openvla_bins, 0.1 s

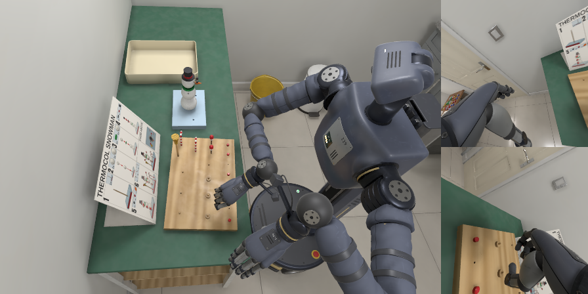R 0 197 1057, -52 29 81, -63 50 -59, 17, tips 17 25 106, 18 69 108, 6 44 74, -10 40 66, -22 39 59. L 83 263 721, -7 54 84, 87 -37 31, 96, tips 15 12 123, 21 -106 124, 4 -106 125, -13 -107 122, -28 -104 102. Base. Camera 1090, 7 -54 -84

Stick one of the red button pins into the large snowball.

133 144 131 129 129 126 45 128 128 128 128 128 128 128 128 128 128 128 128 128 128 128 128 128 128 128 128 128 255 128 128 128 128 128 128 128 128 128 128 128 128 128 128 128 128 128 128
